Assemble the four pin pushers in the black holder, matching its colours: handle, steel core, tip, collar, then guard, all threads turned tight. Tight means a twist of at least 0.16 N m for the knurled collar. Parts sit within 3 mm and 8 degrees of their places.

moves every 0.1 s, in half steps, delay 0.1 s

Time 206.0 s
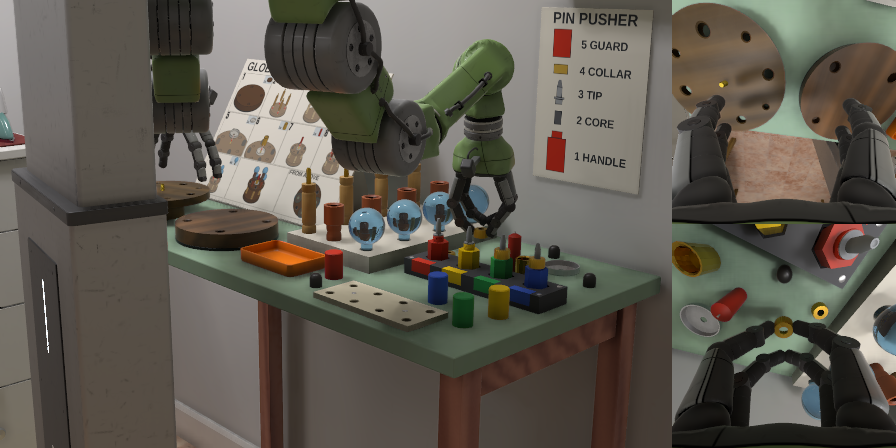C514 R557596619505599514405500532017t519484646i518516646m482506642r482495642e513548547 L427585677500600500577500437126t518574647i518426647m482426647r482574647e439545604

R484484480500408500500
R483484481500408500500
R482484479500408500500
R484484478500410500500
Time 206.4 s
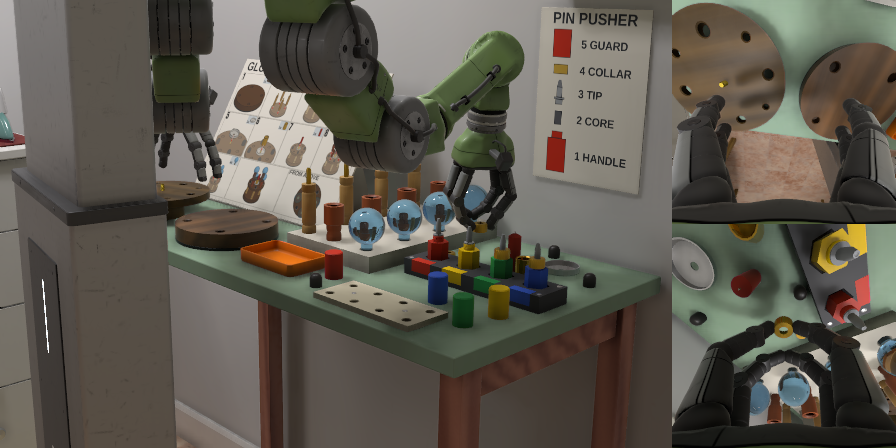C514 R553592615495599514407500464017t519484646i518516646m482506642r482495642e513547545 L427585677500600500577500437126t518574647i518426647m482426647r482574647e439545604

R483484476500410500500
R483484476500408500500
R483486476500408500500
R483484476500408500500
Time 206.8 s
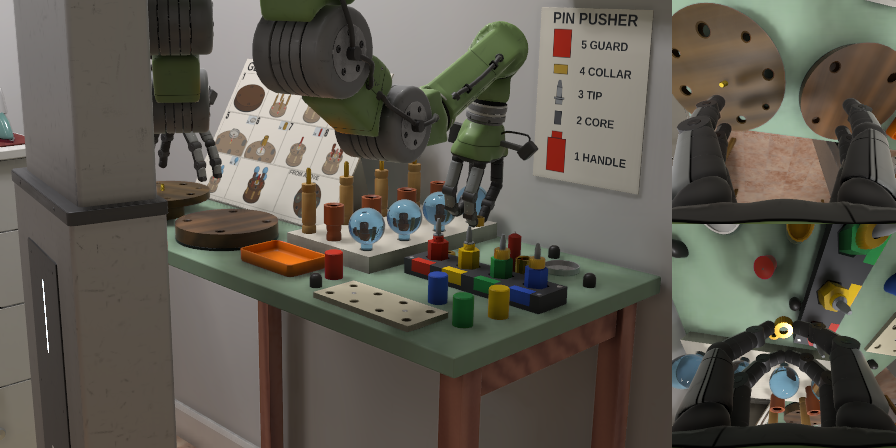C514 R550589610487599508451500413017t519484646i518516646m482506642r482495642e513543545 L427585677500600500577500437126t518574647i518426647m482426647r482574647e439545604

R483484476500408500500
R483484476500410500500
R483484476499408498500
R482484479499408498500
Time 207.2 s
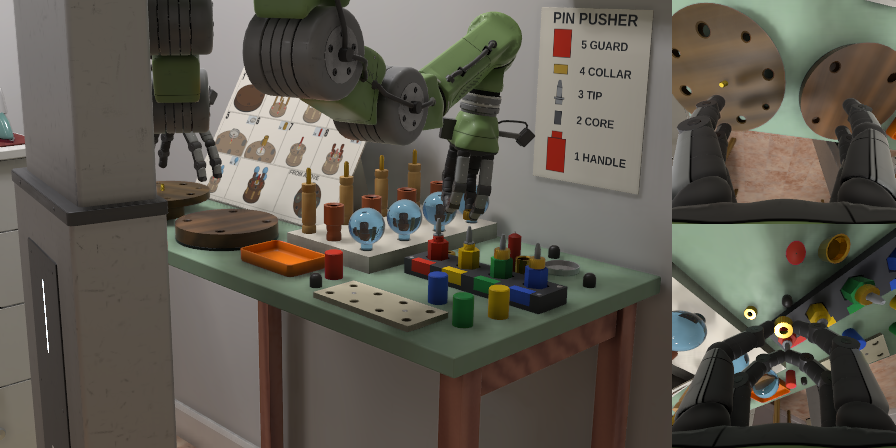C514 R546586606485599498518500402017t519484646i518516646m482506642r482495642e512538544 L427585677500600500577500437126t518574647i518426647m482426647r482574647e439545604

R481484481500408500500
R479486482500410500500
R472492487500412500500
R471498489498416501500
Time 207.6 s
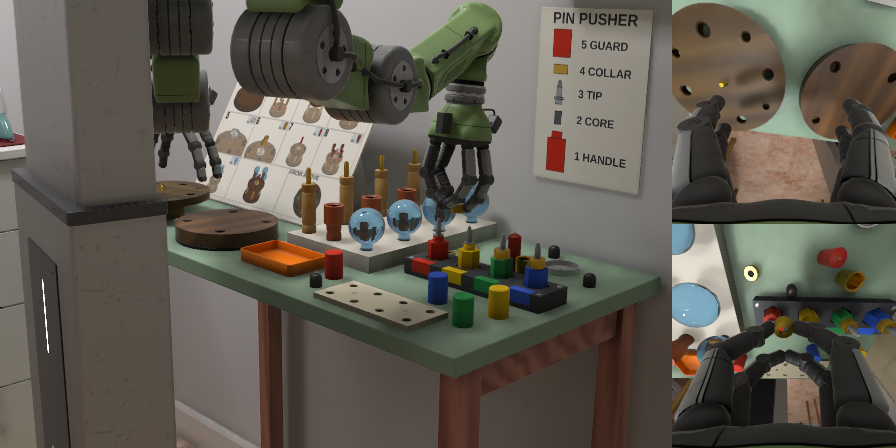C514 R542583601491599489577500436017t519484646i518516646m482506642r482495642e508531543 L427585677500600500578500437126t518574647i518426647m482426647r482574647e439545604

R478508493498426501500
R490518495500444500500
R497522497501470502500
R499520496501490502500t500514495i500480492m500492497r500508497
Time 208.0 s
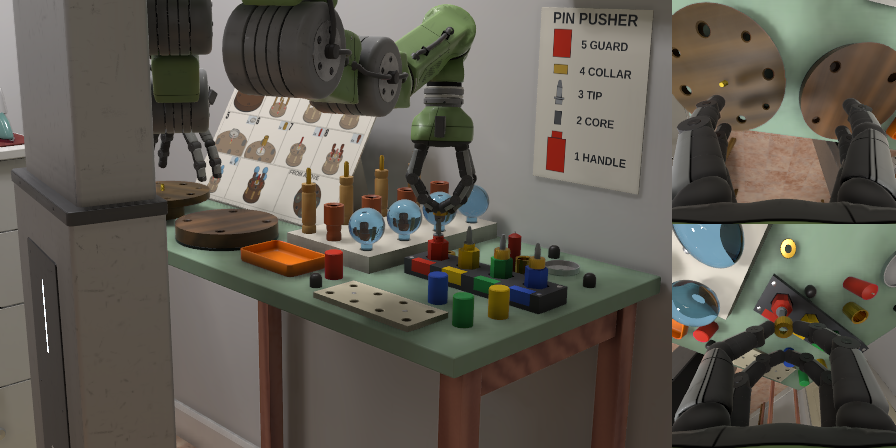C514 R538585600498599485599500485017t519484646i518516646m482506642r482495642e504529541 L427585677500600500578500437126t518574647i518426647m482426647r482574647e439545604

R499510498t500509497i500487495m500499500r500501500
Rt500507497i500489496m500501500r500499500
hold
hold
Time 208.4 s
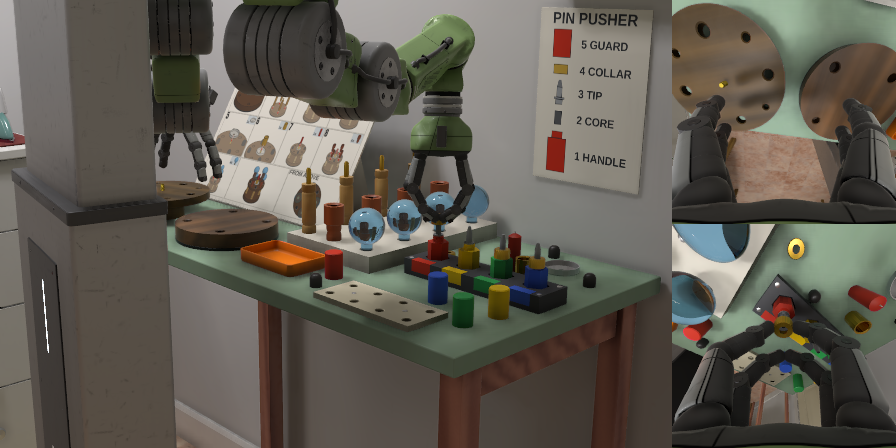C514 R538587600498599485600501490018t519483647i518517646m482507643r482494643e504531540 L427585677500600500577500437126t518574647i518426647m482426647r482574647e439545604

hold
R499502498
R499504498
R499506496
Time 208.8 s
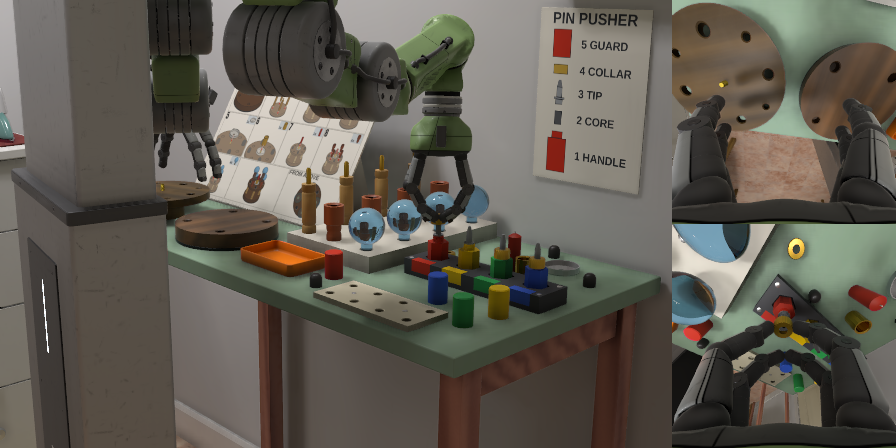C514 R537588600498599485599500490018t519483646i518516646m482508643r482493643e504531540 L427585677500600500578500437126t518574647i518426647m482426647r482574647e439545604

R499508496
R499508496
R499508498
R499510498
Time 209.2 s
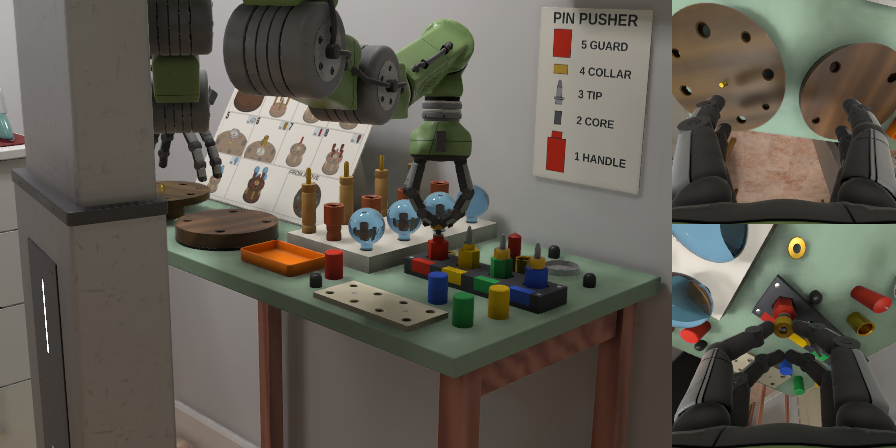C514 R537589600498599485599500490018t519483646i518516646m482508643r482493643e504532540 L427585677500600500577500437126t518574647i518426647m482426647r482574647e439545604

R499508498
R501508497
R501508497
R499508496
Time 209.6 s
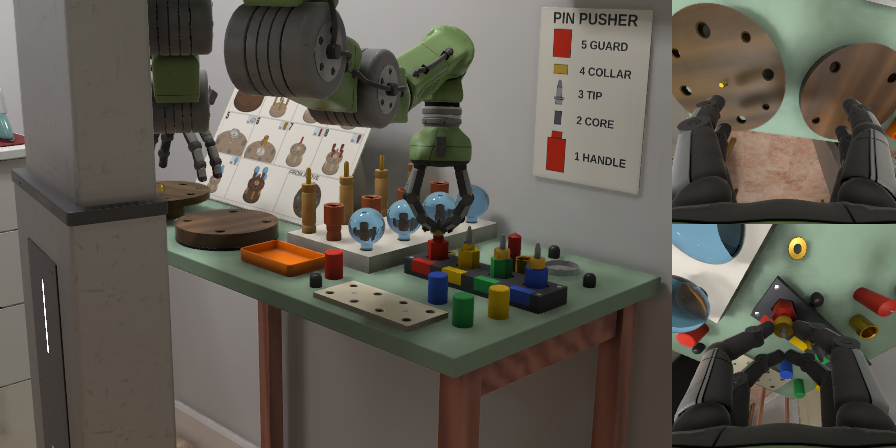C514 R538592600498599485599500490018t519483646i518516646m482508643r482493643e504533540 L427585677500600500577500437126t518574647i518426647m482426647r482574647e439545604

R499508496
hold
R499502498
Rm500499500r500501500
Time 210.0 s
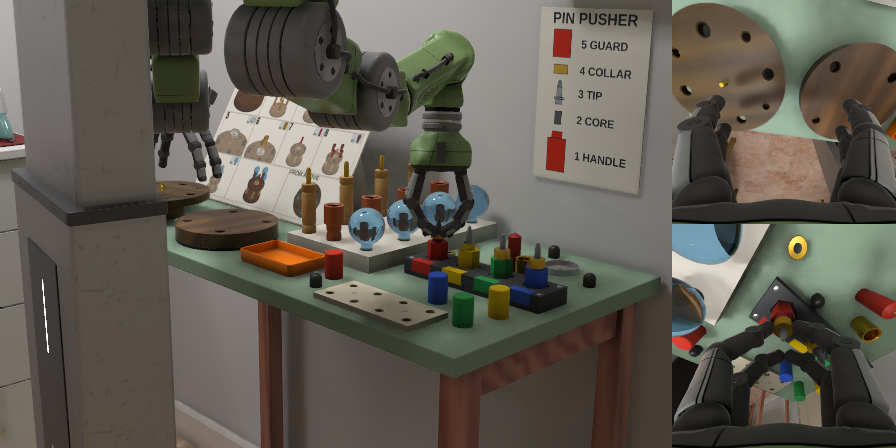C514 R538593600498599485599500490018t519483646i518516646m482508643r482493643e504534540 L427585677500600500578500437126t518574647i518426647m482426647r482574647e439545604

Rt500509497i500488496m500498500r500502500
R499500496499504498500t500511496i500484494m500495498r500505498
R495500498499526498500t500513495i500482493m500493497r500507497
R491502499500552500500t500515495i500480492m500491496r500509496
R490500501501580502500t500513495i500482493m500494497r500506497e504490501 Le500502500
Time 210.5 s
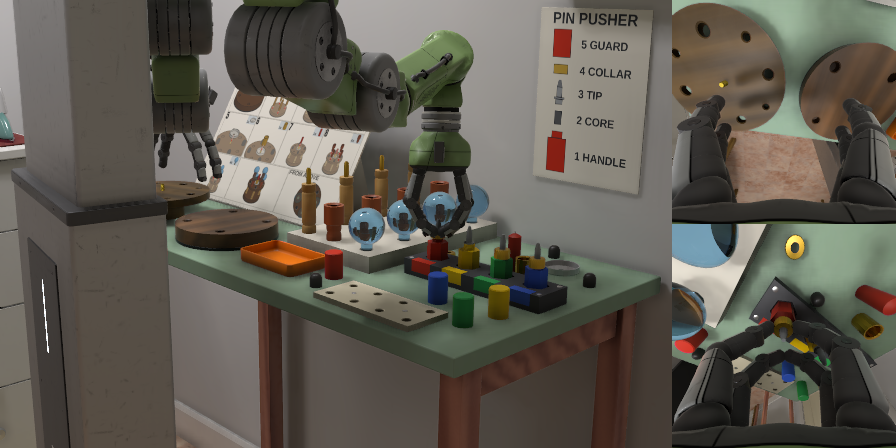C514 R537593600497599485597499476017t519483646i518516646m482507643r482494643e504535540 L427585677500600500577500437126t518574647i518426647m482426647r482574647e439545604

R489500504500602500500t500514495i500480492m500492496r500508496e505496496
R487502507500612500500t500515494i500477490m500490495r500510495e502514495
R491500510500612500500t500516493i500476489m500489494r500511494
R493500509501612502500
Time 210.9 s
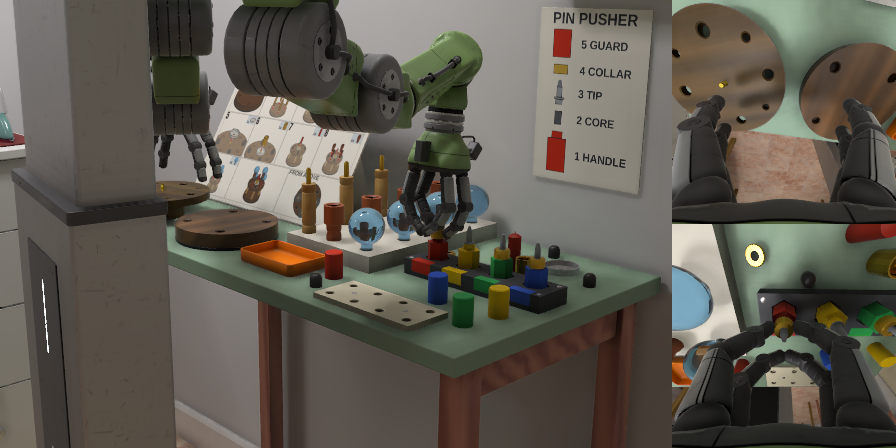C514 R535593602489599491562500422017t519484646i518516646m482506643r482495643e505535540 L427585677500600500577500437126t518574647i518426647m482426647r482574647e439546604

R495502510503612501500
R498502511500612500500
R500500513500612500500
R504500511500612500500
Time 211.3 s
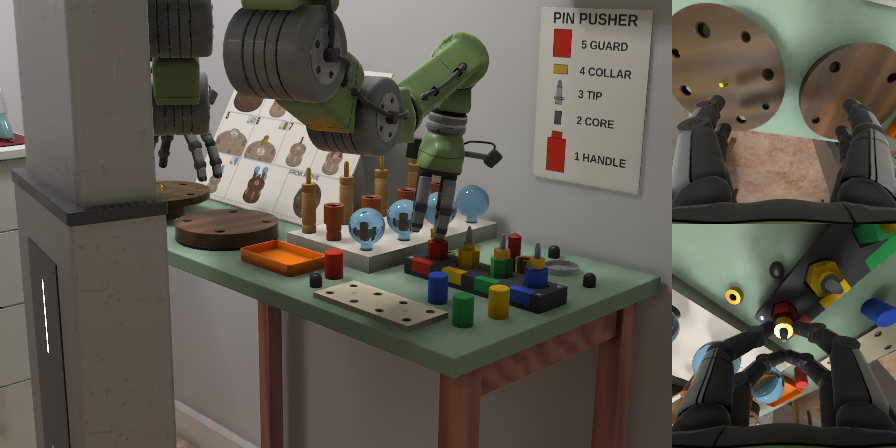C514 R534593605486599503483500401016t519484646i518516646m482506642r482495642e504541537 L427585677500600500577500437126t518574647i518426647m482426647r482574647e439546604

R508502510501612502500
R509500507503612501500
R510500505500614500500
R511502502500614500500
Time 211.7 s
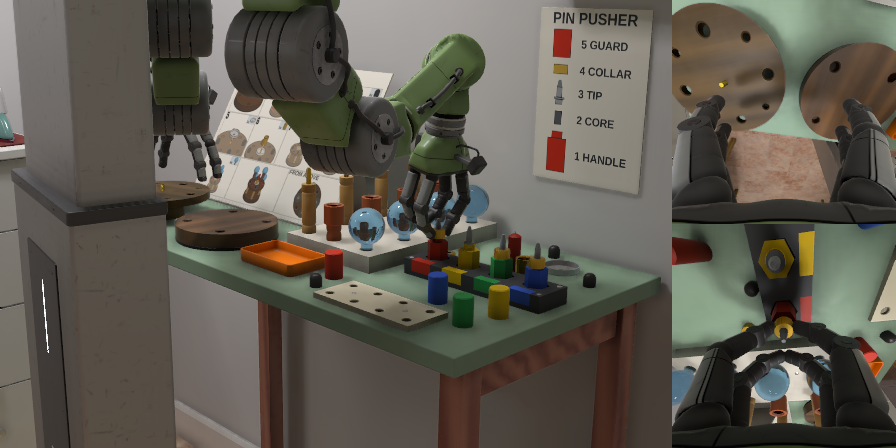C514 R536593608492599513415500448016t519484646i518516646m482506642r482495642e503547534 L427585677500600500577500437126t518574647i518426647m482426647r482574647e439546604

R515500499500612500500
R514500497500612500500
R513502495502612499500
R512500492502612499500
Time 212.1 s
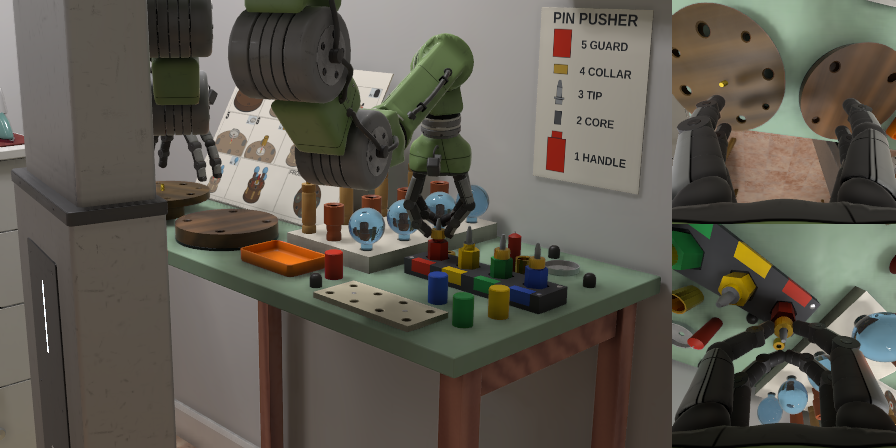C514 R539594608504599514405500530016t519484646i518516646m482506642r482495642e501550533 L427585677500600500577500437126t518574647i518426647m482426647r482574647e439546604

R509500488500612500500
R508502487500612500500
R505500485500612500500
R501500485500614500500
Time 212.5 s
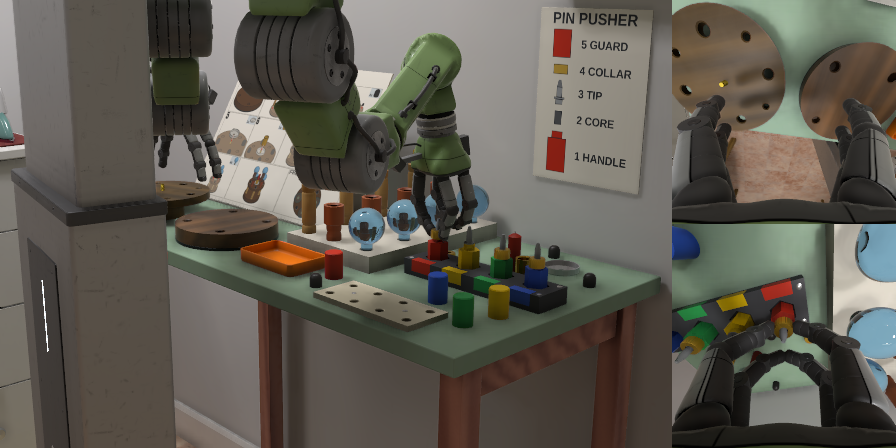C514 R542594606514599506459500591016t519484646i518516646m482506642r482495642e501552535 L427585677500600500577500437126t518574647i518426647m482426647r482574647e439546604

R499500485502614499500
R497500484502612499500
R495500485500612500500
R492500488500612500500
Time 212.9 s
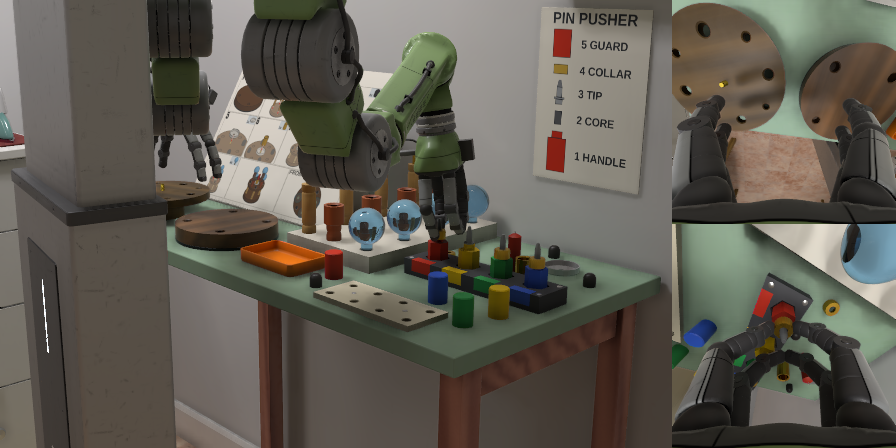C514 R541594602514599494542500591016t519484646i518516646m482506642r482495642e502552538 L427585677500600500577500437126t518574647i518426647m482426647r482574647e439546604

R490502489500608500500t500512495i500482493m500492496r500508496
R490502491500590500500t500504499i500494498m500497499r500503499
R492500494500568500500t500499500i500501500m500501500r500499500
R494500496500536500500t500499500m500501500r500499500
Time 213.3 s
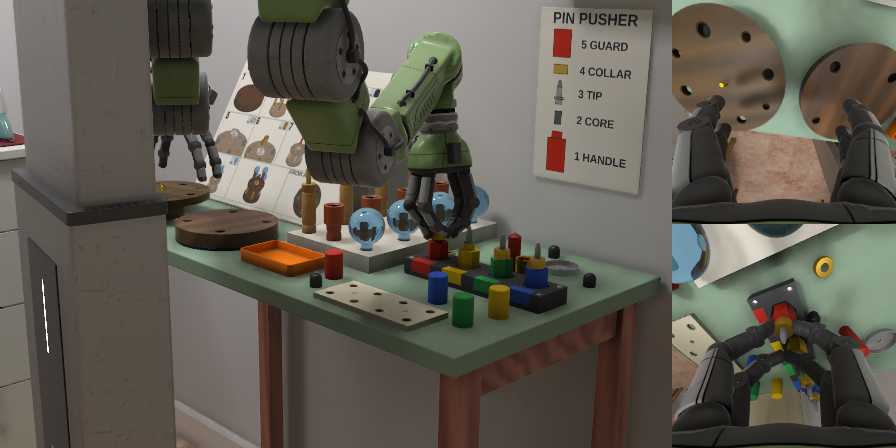C514 R539594600505599486594500534017t519483646i518516646m482507642r482495642e504551542 L427585677500600500577500437126t518574647i518426647m482426647r482574647e439546604

Rt500498500i500501500m500502500r500498500
Rt500498500i500502500m500502500r500498500
R499500496500500500500t500496500i500504500m500503500r500497500
Rt500498500i500504500r500497500
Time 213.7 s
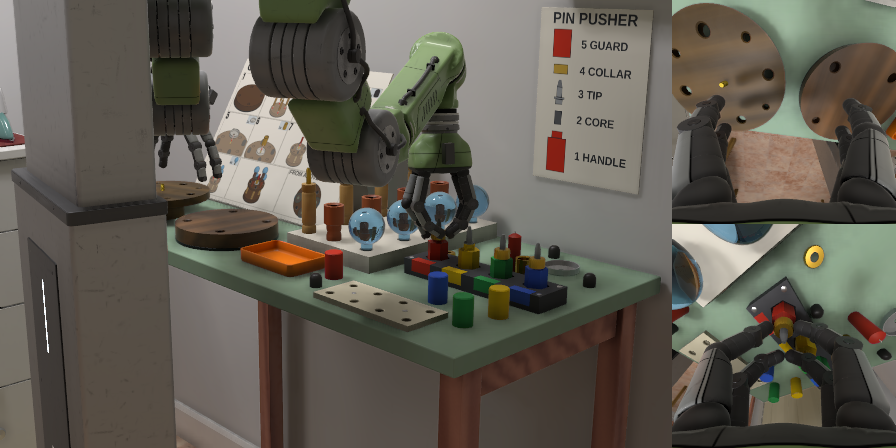C514 R539594600503599485598500519022t519481647i518519646m482509643r482492643e504551542 L427585677500600500577500437126t518574647i518426647m482426647r482574647e439546604

Ri500502500m500505501r500494501
Rm500508502r500491502
R501498497500496500500m500508503r500491503
R502498499500490500500m500507503r500493503
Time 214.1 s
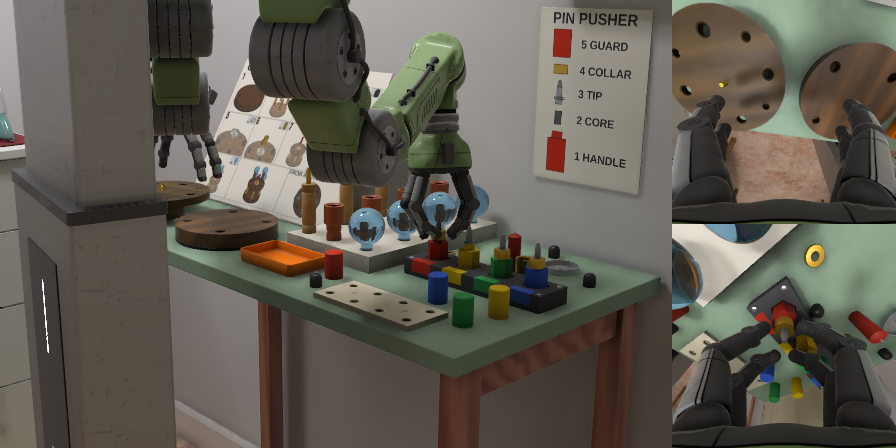C514 R539594600503599485598500518027t519479647i518522646m482514644r482486644e504551542 L427585677500600500577500437126t518574647i518426647m482426647r482574647e439546604

R502500499500472500500r500496502e496496495
R504500501500448500500r500497501
R507498502502420499500m500502500
R510498505502400499500m500501500
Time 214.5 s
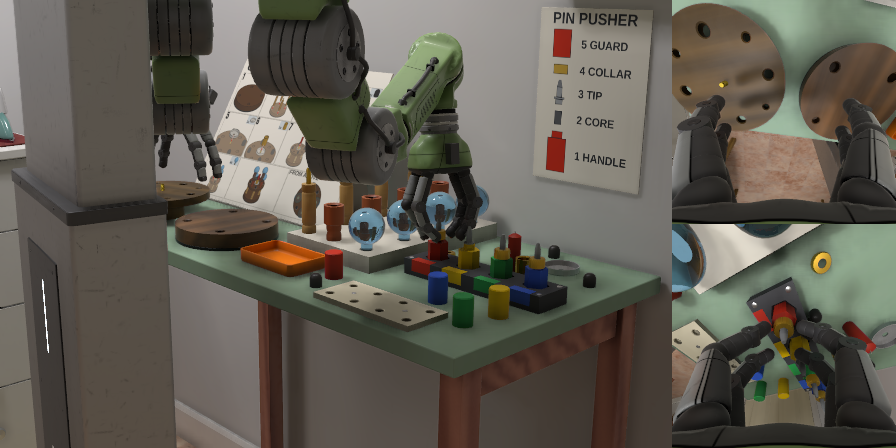C514 R539594600506599486592500540028t519479647i518522646m482520647r482480647e504551541 L427585677500600500577500437126t518574647i518426647m482426647r482574647e439545604

R509496507500392500500
R507498508500392500500
R506498511500392500500
R502498512500392500500
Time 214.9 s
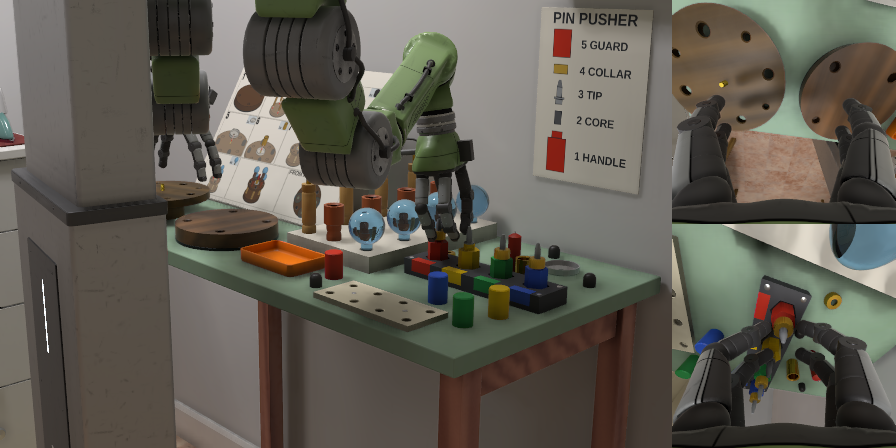C514 R542594603514599495537500593028t519479647i518522646m482521646r482479647e502552538 L427585677500600500577500437126t518574647i518426647m482426647r482574647e439545604

R498498511500392500500
R495500510500390500500
R493498509502392499500
R490498508502392499500e497490486 Le500502500
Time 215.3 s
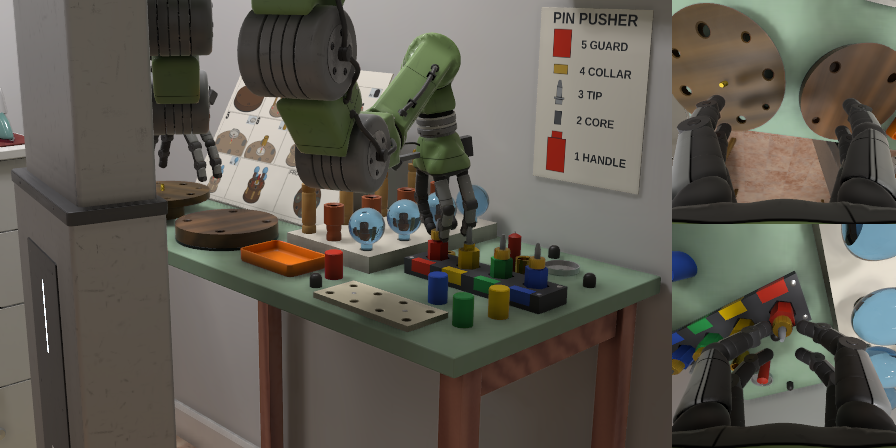C514 R542594606513599506456500590028t519479647i518522646m482521646r482479647e501552535 L427585677500600500577500437126t518574647i518426647m482426647r482574647e439546604

R489498506500390500500
R486500503500390500500
R485500501500392500500
R487498498502392499500
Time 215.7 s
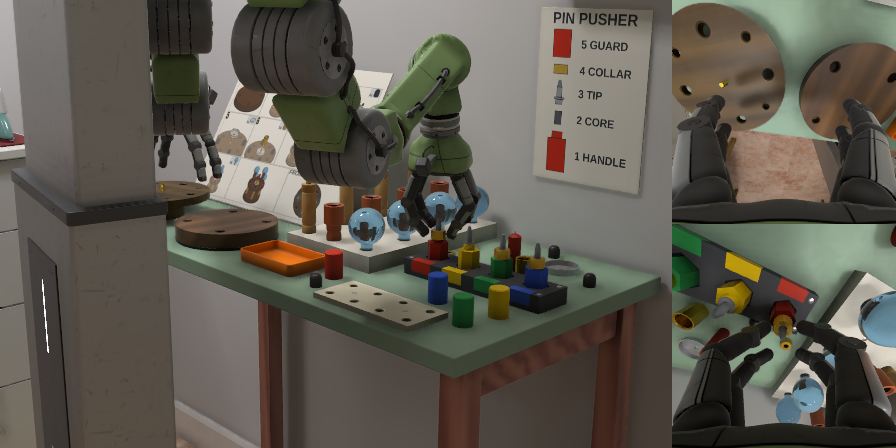C514 R539594608504599514404500528027t519479647i518522646m482521646r482479647e501550533 L427585677500600500577500437126t518574647i518426647m482426647r482574647e439546604

R487498494502392499500
R487498492500392500500
R488500489499392498500
R490500489500390500500
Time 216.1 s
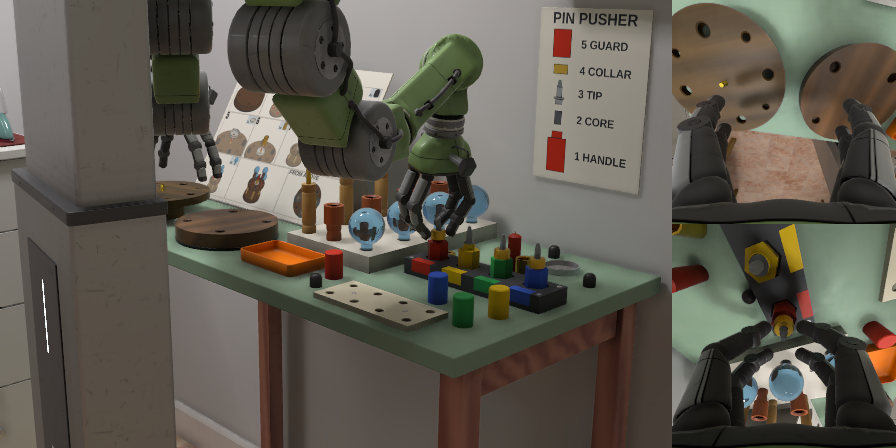C514 R536594608492599513414500449027t519479647i518522646m482521646r482479647e503547534 L427585677500600500577500437126t518574647i518426647m482426647r482574647e439546604

R491498486500390500500
R495498485502390499500
R497500484502392499500
R498498484500392500500
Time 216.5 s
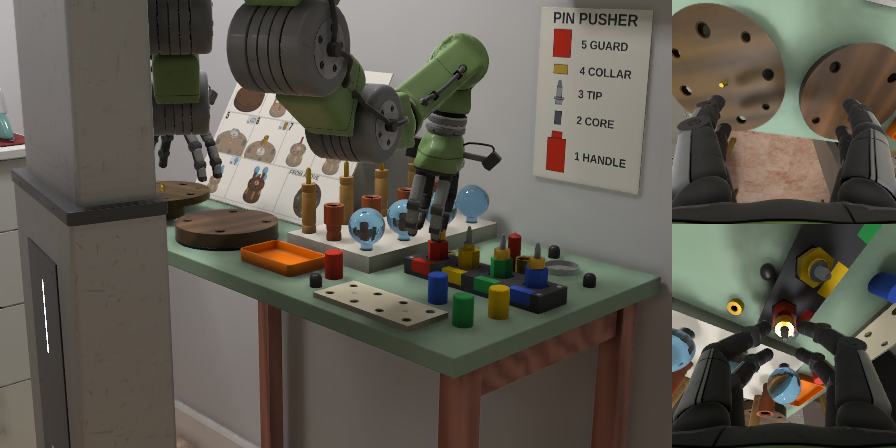C514 R534594605485599503480500402027t519479647i518522646m482521646r482479647e504542537 L427585677500600500577500437126t518574647i518426647m482426647r482574647e439546604

R502498482499390498500
R505498485500390500500
R508498487500390500500
R509498488500394500500
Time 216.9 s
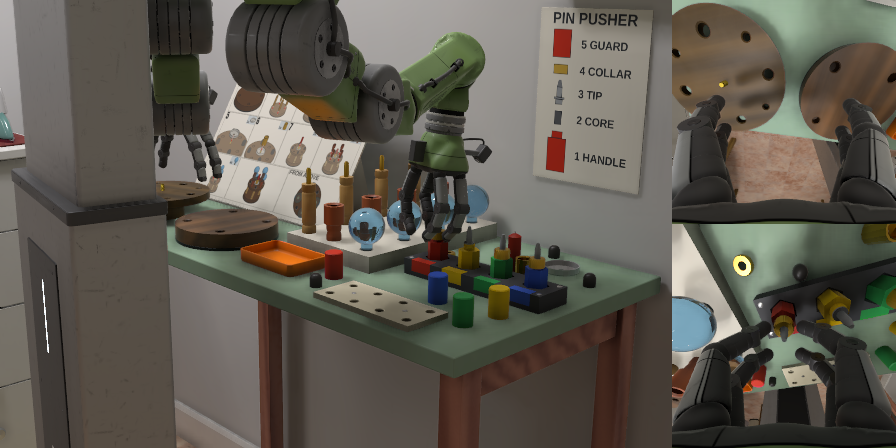C514 R535594601489599490566500425027t519479647i518522646m482521646r482479647e505535540 L427585677500600500577500437126t518574647i518426647m482426647r482574647e439546604

R509500490500412500500
R506500494500434500500t500503500i500497500m500497500r500503500
R503498497502462499500t500505500i500492500m500495500r500505500
R501498497502484499500t500505500i500490500r500505500
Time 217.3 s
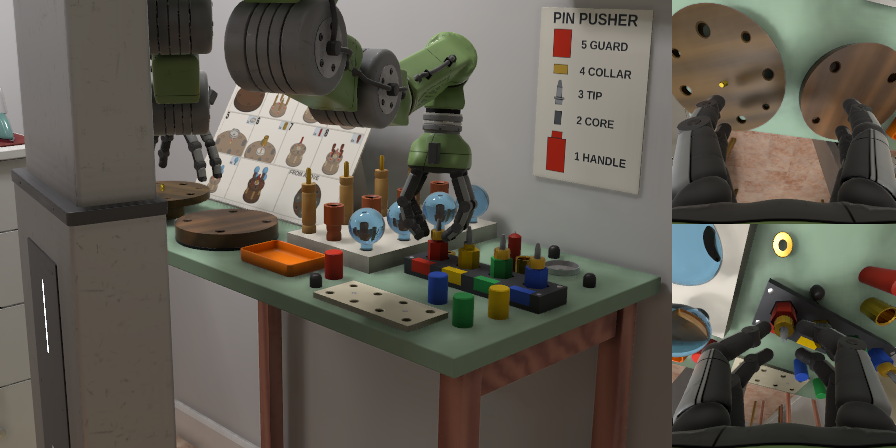C514 R537594600496599485596500472026t519479647i518521646m482521646r482479647e504532540 L427585677500600500577500437126t518574647i518426647m482426647r482574647e439546604

R501500497500494500500t500505500i500495500m500495500r500505500
Rt500500499i500501499m500495500r500505500
Rt500500499m500495500r500505500
Rt500507497i500488496m500493497r500507497
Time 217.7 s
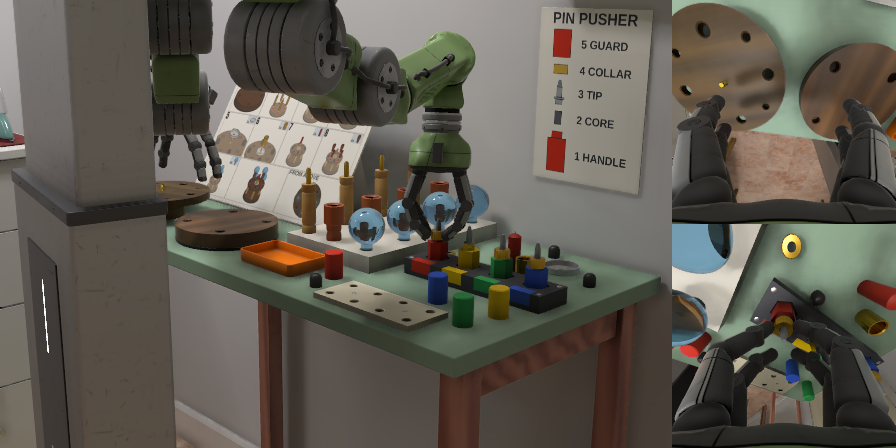C514 R537594600497599485598500480020t519482647i518518647m482515647r482485647e504532540 L427585677500600500577500437126t518574647i518426647m482426647r482574647e439546604

R499498498500504500500t500514495i500479492m500486493r500514493
R496498499500526500500t500518493i500473489m500481490r500519490
R492498501502552499500m500486493r500514493
R490498501502580499500m500488494e503508497
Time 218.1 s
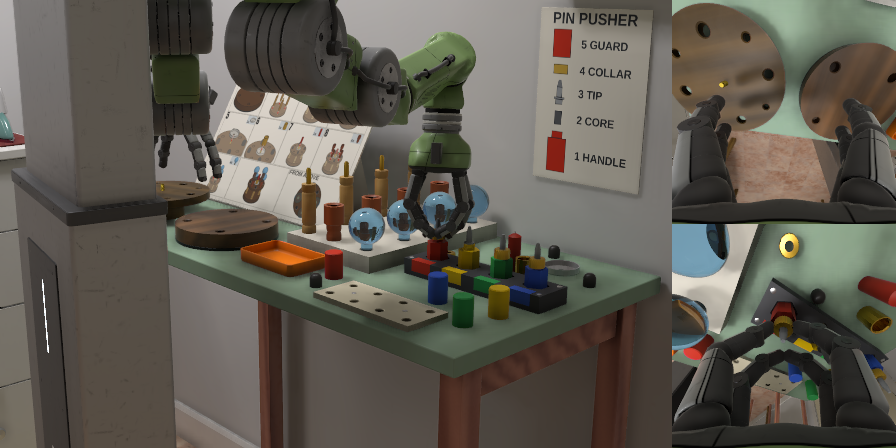C514 R537594600496599485596500472017t519483646i518516646m482506643r482494643e504532541 L427585677500600500577500437126t518574647i518426647m482426647r482574647e439546604

R489498504500600500500
R490498508500608500500
R493498509500608500500
R495500510500610500500
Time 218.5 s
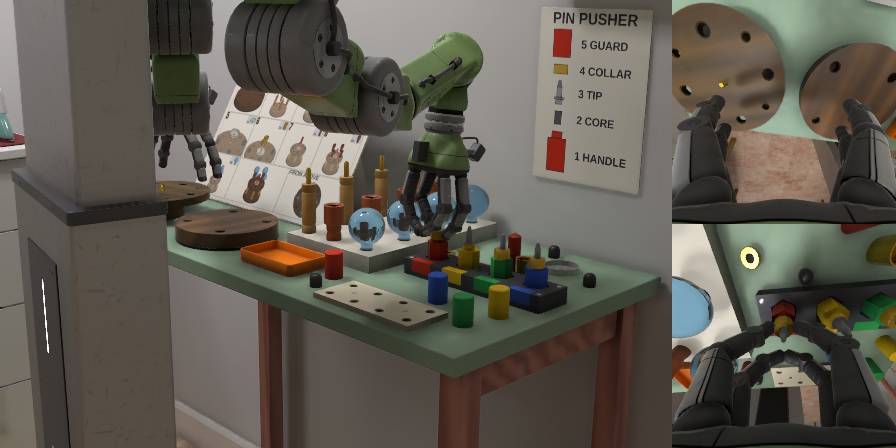C514 R534594602488599492555500417017t518484646i518516646m482505643r482494643e505536539 L427585677500600500577500437126t518574647i518426647m482426647r482574647e439546604

R496500512502610499500
R500498513502610499500
R504498511501610502500
R508498510501610502500
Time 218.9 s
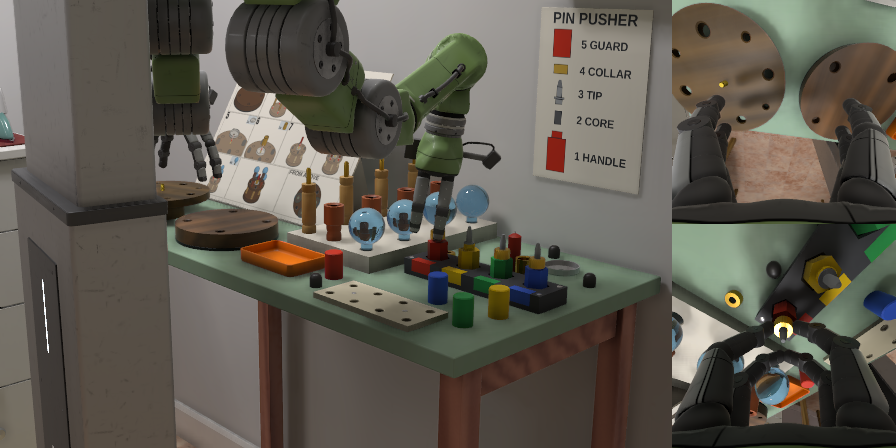C514 R534594605486599504476500403017t518484646i518516646m482505643r482494643e504542537 L427585677500600500577500437126t518574647i518426647m482426647r482574647e439546604

R507500508500610500500
R508500506500610500500
R512500504500610500500
R513498502500610500500
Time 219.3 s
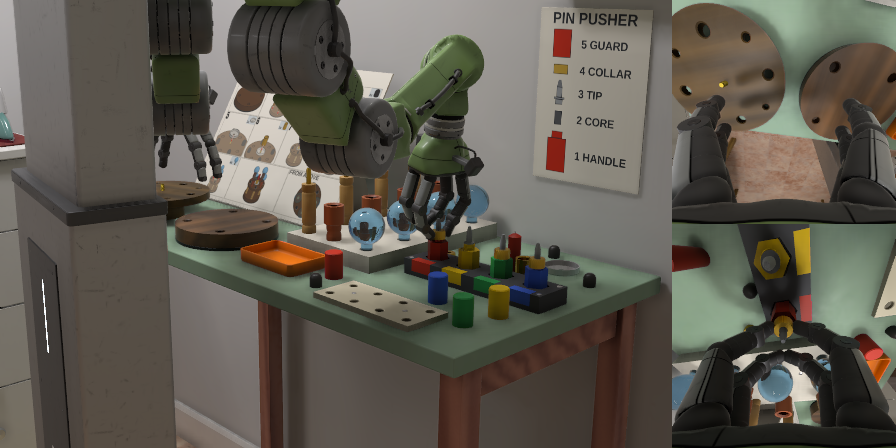C514 R536594608493599513412500453017t518484646i518516646m482505643r482494643e502547534 L427585677500600500577500437126t518574647i518426647m482426647r482574647e439546604

R512498498500610500500
R513500495500608500500
R513500493500610500500
R511498490500610500500
